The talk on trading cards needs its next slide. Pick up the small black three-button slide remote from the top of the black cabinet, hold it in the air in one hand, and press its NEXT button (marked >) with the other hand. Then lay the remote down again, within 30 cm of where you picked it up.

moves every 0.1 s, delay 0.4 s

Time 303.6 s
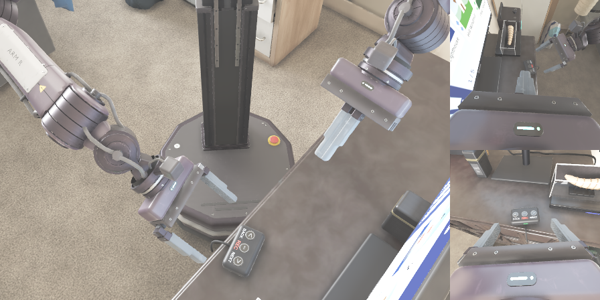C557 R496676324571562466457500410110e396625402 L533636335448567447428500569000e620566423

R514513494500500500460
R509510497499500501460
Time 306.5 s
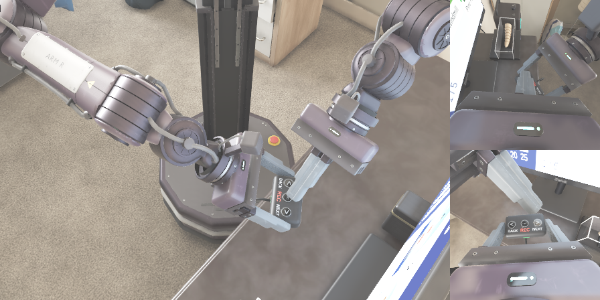C557 R524661331577563489485500401085e413621386 L523648325449568447428500569000e610567407

L499507499
L498515497
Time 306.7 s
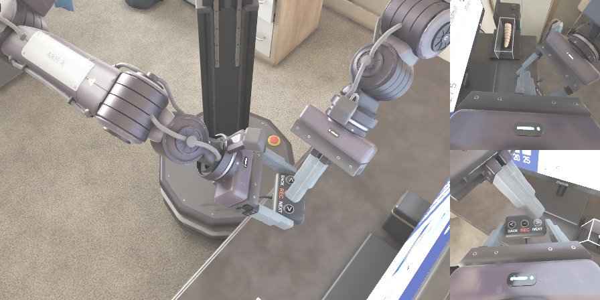C557 R525660331577563490487500401085e413620386 L523649325449568447428500569000e610567407

L498516498
L499511500
L500508502
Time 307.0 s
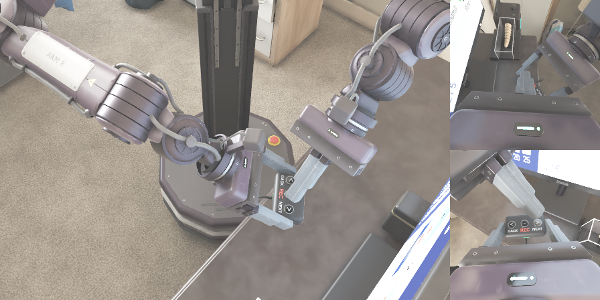C557 R525660331577563490486500401085e413620386 L523649325449568447428500569000e609567406

L500505502e499507496
hold
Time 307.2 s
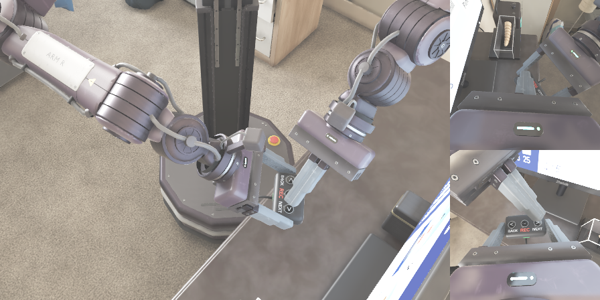C557 R525660331577563490486500401085e413620386 L523652324449568447428500569000e609568405

L500501502
L500496502
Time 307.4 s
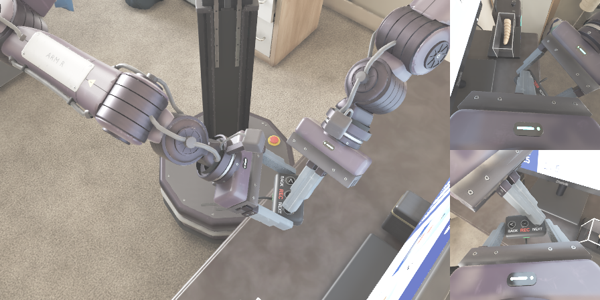C557 R525660331577563490486500401085e413620386 L523655324449568447428500569000e608569404

L501490502
L504479505
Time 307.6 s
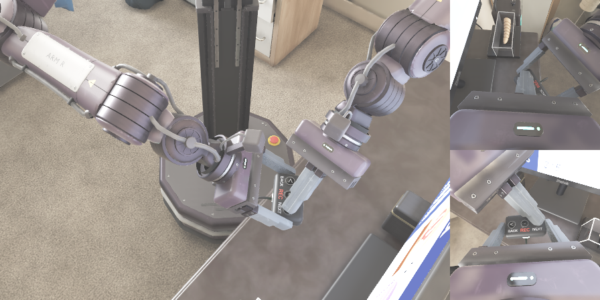C557 R525661331577563490486501401085e413620386 L523656324449567447428500570000e608570404

L506471509
L504479508
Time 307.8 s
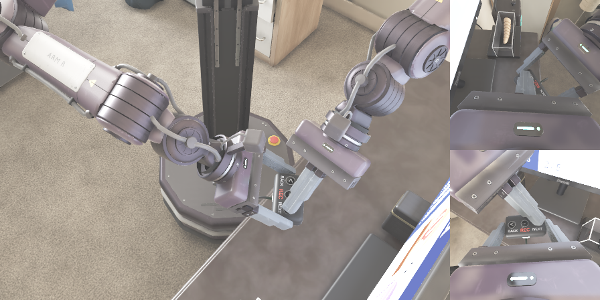C557 R525661331577563490486501401085e413620386 L523656324449567447428500569000e608571404

R500499502
hold
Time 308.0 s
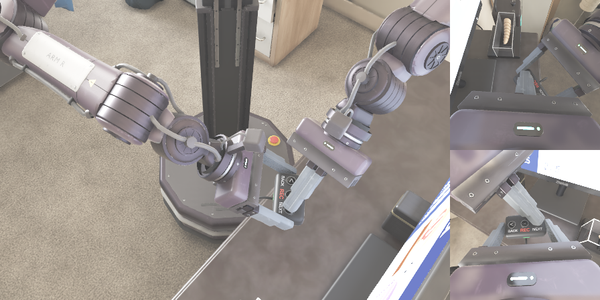C557 R525660331577563490486500401085e413620386 L523654324449568447428500569000e609570405

hold
hold
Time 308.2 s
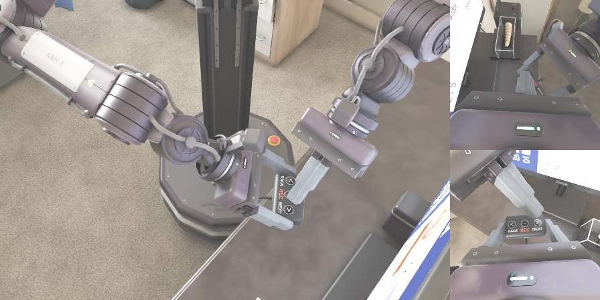C557 R525660331577563490486500401085e413620386 L524648326449568447428500569000e611567408

hold
hold
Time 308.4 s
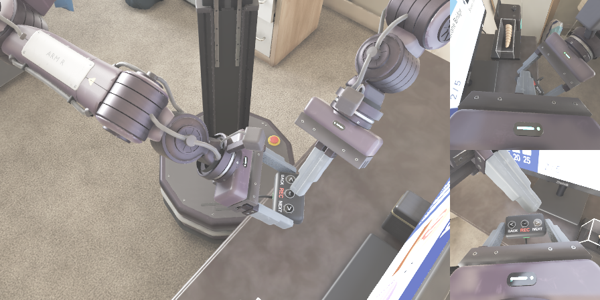C557 R525660331577563489486500401085e413620386 L525646327449568447428500569000e611566409

hold
hold
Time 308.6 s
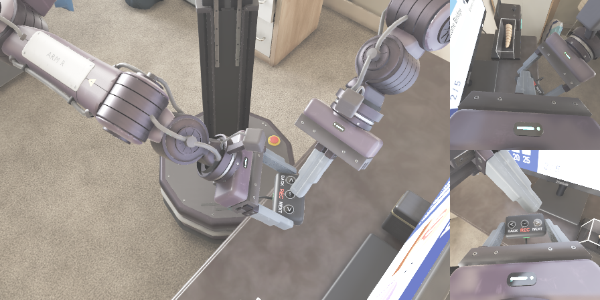C557 R525660331577563490486500401085e413620386 L525647326449568447428500569000e611566409

L499499501
hold
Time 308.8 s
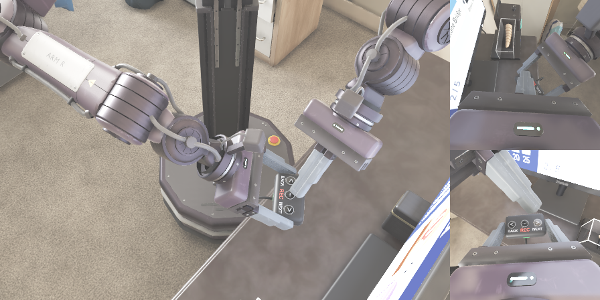C557 R525660331577563490486500401085e413620386 L525647326449568447428500569000e611566409

hold
R492502498500502500500 L502496504
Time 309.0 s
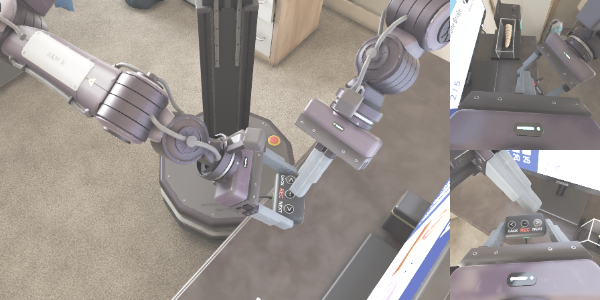C557 R525660331577563490486500401085e413620386 L525646326449568447428500569000e611566409

R483506493500505500500 L505492508
R474512489500508499500 L509488514
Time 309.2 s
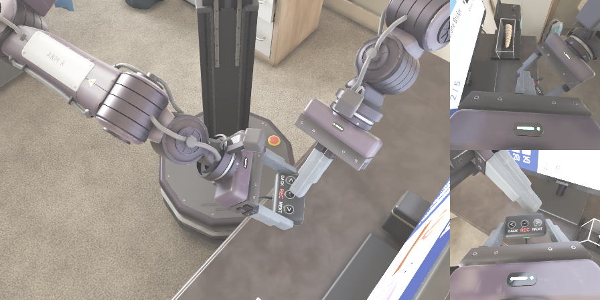C557 R525660331577563490486500401085e413620386 L524646326449568447428500569000e611566409

R468517486499510499500 L512485519500499500540
R468525485499512500500 L513484523500499500540e517502523
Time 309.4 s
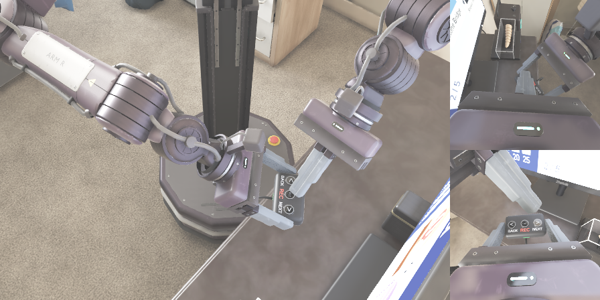C557 R525660331577563489486500401085e413620386 L525646326449568447428500569000e611566409

R473531486499513500500 L514485527500500500540
R483535489500512500500 L514487529500501500540
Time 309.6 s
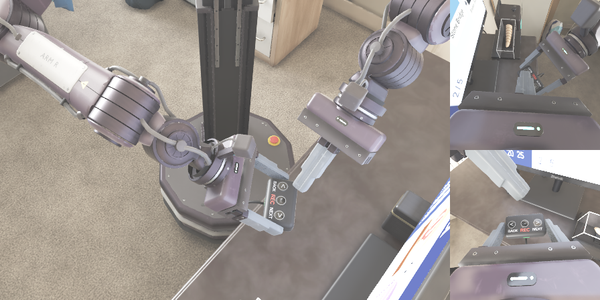C557 R520662329577563486481501402085e411621387 L526644328449568447428500569000e612565411

R491536491500510500500 L513490529500500500540
R499529495500506500500 L511492529500500500540
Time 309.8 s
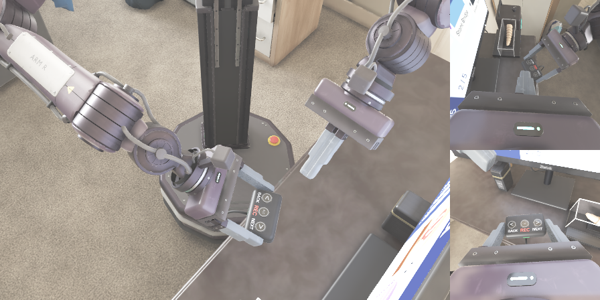C557 R513667325576562479473500404085e407622391 L529641333449568446427500569000e615565416

R502520498 L510494527500500500540
R502512499 L507496521500500500540
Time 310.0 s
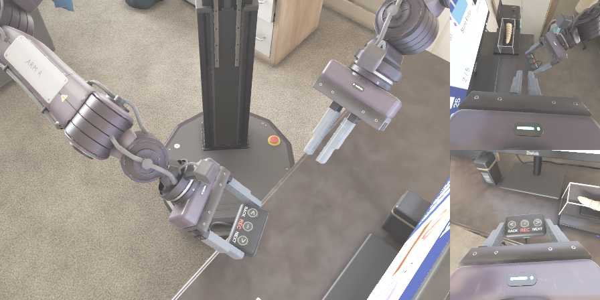C557 R507675322573562472464500407085e404625394 L532638339449567447428500569019e620566422

R501508500499500500526 L503498514500500499540
L501499507
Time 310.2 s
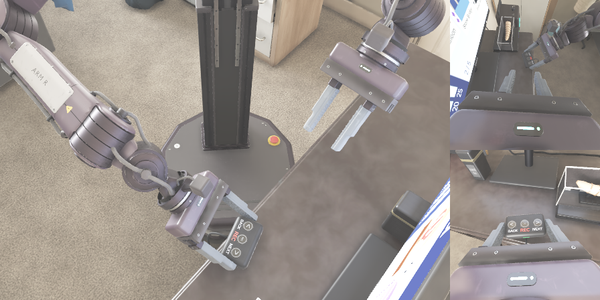C557 R506682320571562467458500409085e404628396 L535636345449567446428500569048e624567429

R499501501
hold
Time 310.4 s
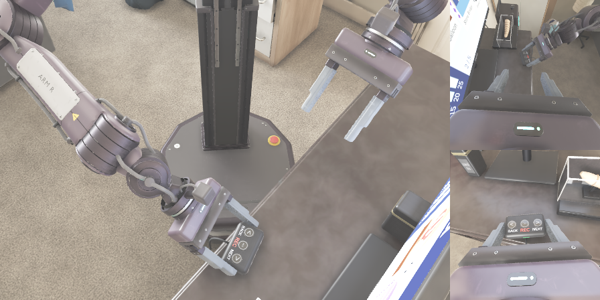C557 R507686319571562467457500410085e405630396 L537635350449567446428500569077e627570435

hold
hold
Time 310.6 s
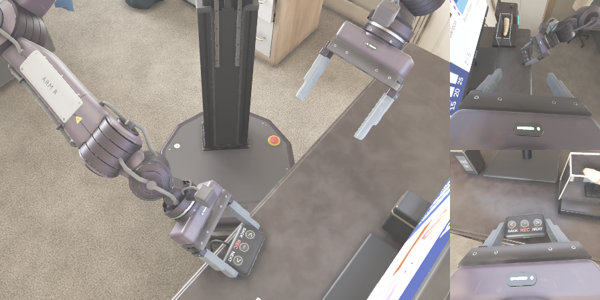C557 R508688319571562466457499410085e406630396 L537635353449567446428501569105e628572438

hold
hold
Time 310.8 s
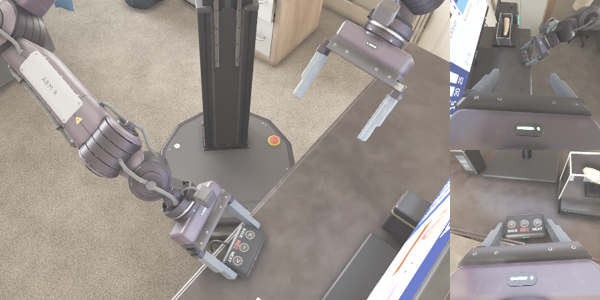C557 R507688319571562466457500410097e406631396 L537634353449568446428501569109e628572439

hold
hold
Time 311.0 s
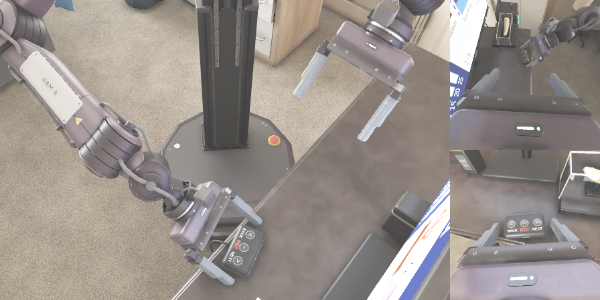C557 R507688319571562466457499410110e406631396 L537635353450568446428501569109e628572438

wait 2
R496494503 L500499501
R491489505
R484482508
R478475512
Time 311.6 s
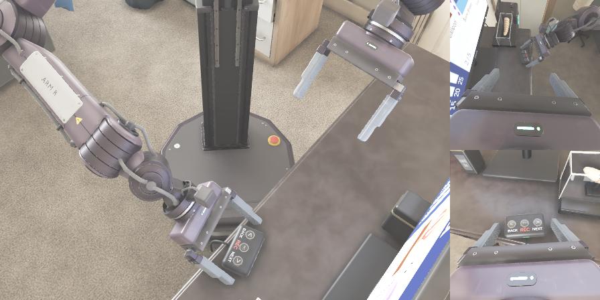C557 R507688319571562466457499410110e406631396 L537634353450568446428501569109e628572438

R474471514
R472470514
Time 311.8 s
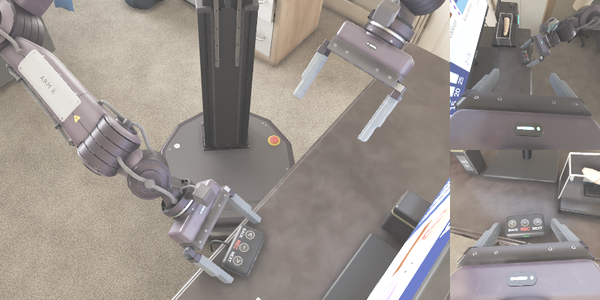C557 R506686320571562466457499410110e406630396 L538635352449568446428501569109e628572438

R473472514
R475475513
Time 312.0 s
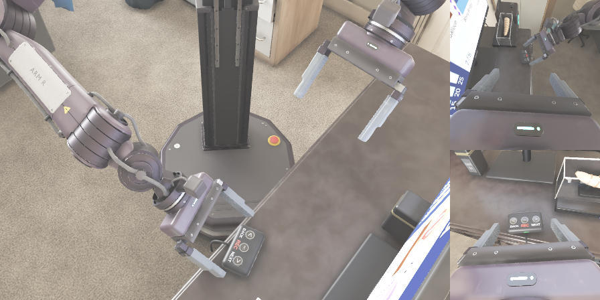C557 R502682322571562466457499410110e402629398 L538634352449568446428501569109e628572439

R482481510
R489487506
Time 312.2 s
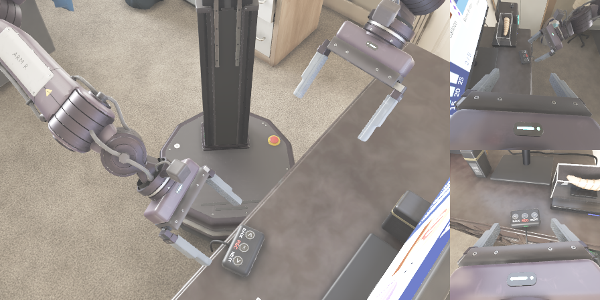C557 R496676325571562466457499410110e396625401 L538634353449568446428501569109e628572439

R495494503
hold
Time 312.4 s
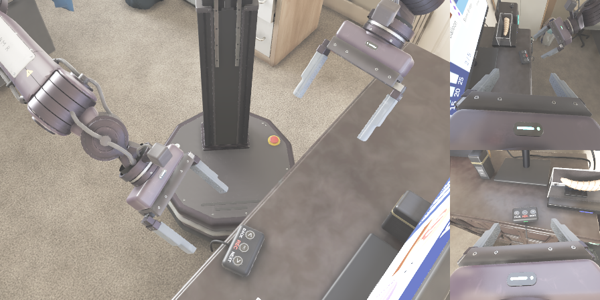C557 R491670327571562466457499410110e391621405 L537634353449568446428501569109e628572439

hold
hold
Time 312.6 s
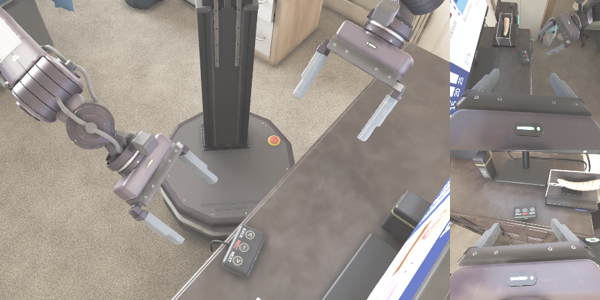C557 R487666329571562466457499410110e388618408 L537634353450568446428501569109e628572438

hold
hold
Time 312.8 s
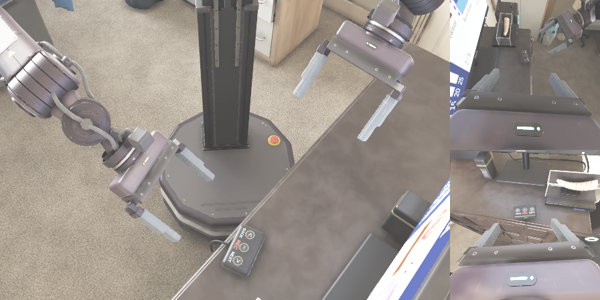C557 R486665329571562466457499410110e387617409 L537634352450568446428501569109e628572438

hold
L500500501
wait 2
L500499501
hold
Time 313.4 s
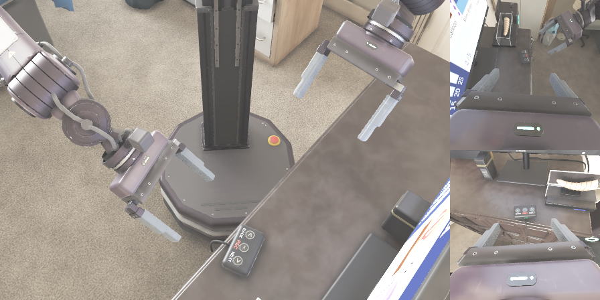C557 R486665329571562466457499410110e387617409 L537634352450568446428501569109e628572438

hold
hold
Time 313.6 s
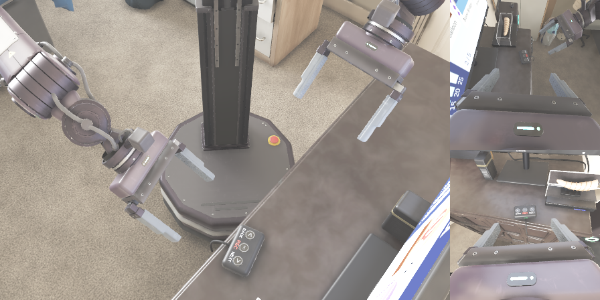C557 R486665329571562466457499410110e387617409 L537635352450568446428501569109e628572438

hold
hold
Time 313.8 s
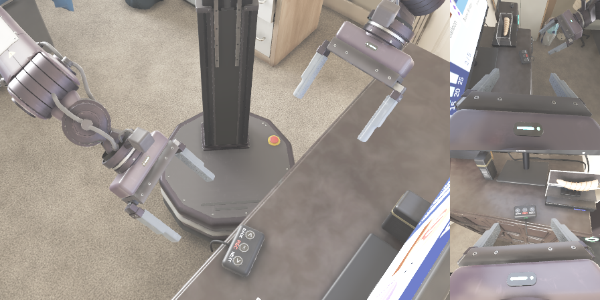C557 R486665329571562466457499410110e387617409 L537635352450568446428501569109e628572438

hold
hold
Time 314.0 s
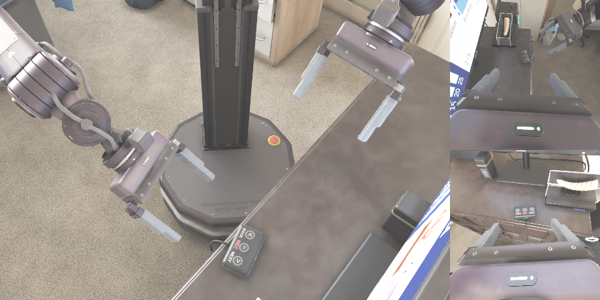C557 R486665329571562466457499410110e387617409 L537635352450568446428501569109e628572438

hold
hold
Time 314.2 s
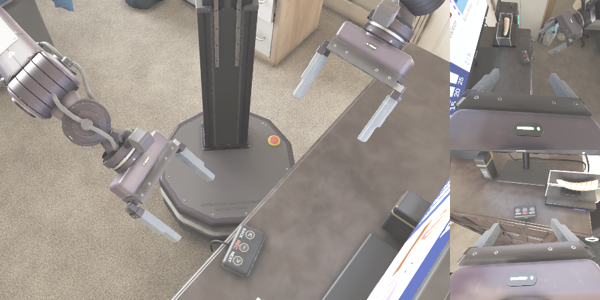C557 R486665329571562466457499410110e387617409 L537635352450568446428501569109e628572438

done
